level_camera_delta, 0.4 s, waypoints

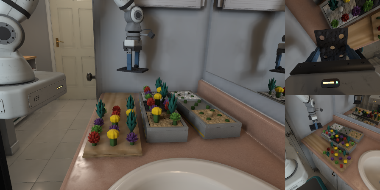R -41 132 930, 0 100 0, -31 0 -95, 85. Base. Camera 302, 1 28 96, 100 -2 0

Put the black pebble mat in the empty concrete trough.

R613494422499554500490 B500500500
